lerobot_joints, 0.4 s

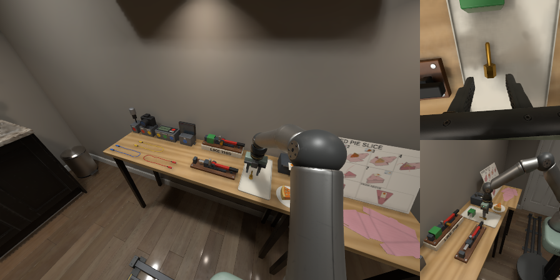R joints -9 39 7 90 -6 51 20, 594 139 63, 0 0 -100, -3 -100 0, 46. Torso joints 502. Camera 14 180 687, 75 28 -60, 35 -94 0
{"j1.pos": -9.3, "j2.pos": 38.9, "j3.pos": 6.9, "j4.pos": 90.5, "j5.pos": -5.6, "j6.pos": 50.8, "j7.pos": 19.7, "grip.pos": 42, "t1.pos": 501.7}

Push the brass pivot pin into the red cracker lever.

{"j1.pos": -9.4, "j2.pos": 39.5, "j3.pos": 6.7, "j4.pos": 90.7, "j5.pos": -5.7, "j6.pos": 50.0, "j7.pos": 20.0, "grip.pos": 42, "t1.pos": 501.6}
